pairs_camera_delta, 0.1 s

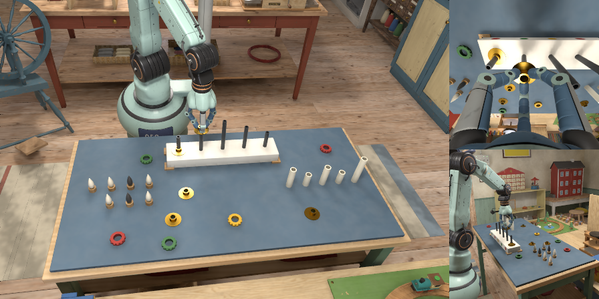R -78 -78 1167, -5 73 68, 93 29 -23, 16, tips 0 -16 146, 14 8 146, -14 8 146. Base. Camera 913, 6 -72 -69

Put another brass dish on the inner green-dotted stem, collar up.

position x=-1 y=+7 z=+7 grip=-15 thumb thumb_x=+0 thumb_y=+9 thumb_z=-4 index index_x=-12 index_y=-7 index_z=-7 middle middle_x=+11 middle_y=-6 middle_z=-6 | base forward=+0 left=+0 turn_left=+0.0
